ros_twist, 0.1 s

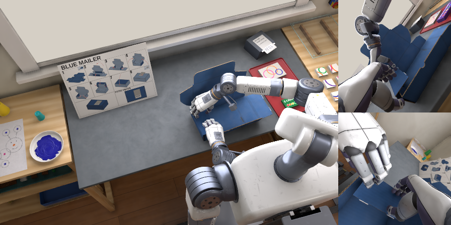R 481 68 97, 2 0 -100, -10 100 0, 34, tips 15 23 124, 21 72 125, 4 73 125, -12 74 121, -27 76 109. L 368 61 110, 41 12 -91, -89 27 -36, 60, tips 15 -10 124, 21 -85 126, 4 -85 126, -13 -85 121, -28 -87 109. Base. Camera -97 369 1349, 44 -11 -89, -24 -97 0

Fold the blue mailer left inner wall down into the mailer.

right_twist: {linear: {x: 0.000, y: 0.000, z: 0.000}, angular: {x: 0.00, y: 0.00, z: 0.00}}
right_gripper: {position: 0.038}
right_thumb: {thumb_x: 0.000, thumb_y: 0.000, thumb_z: 0.000}
right_index: {index_x: 0.003, index_y: 0.010, index_z: 0.004}
right_middle: {middle_x: 0.000, middle_y: 0.000, middle_z: 0.000}
right_ring: {ring_x: 0.000, ring_y: 0.000, ring_z: 0.000}
right_little: {little_x: 0.000, little_y: 0.000, little_z: 0.000}
left_twist: {linear: {x: 0.039, y: 0.002, z: -0.067}, angular: {x: -0.10, y: -0.08, z: 0.41}}
left_gripper: {position: 0.060}
left_thumb: {thumb_x: 0.000, thumb_y: 0.000, thumb_z: 0.000}
left_index: {index_x: 0.000, index_y: 0.000, index_z: 0.000}
left_middle: {middle_x: 0.000, middle_y: 0.000, middle_z: 0.000}
left_ring: {ring_x: 0.000, ring_y: 0.000, ring_z: 0.000}
left_little: {little_x: 0.000, little_y: 0.000, little_z: 0.000}
cmd_vel: {linear: {x: 0.000, y: 0.000}, angular: {z: 0.00}}
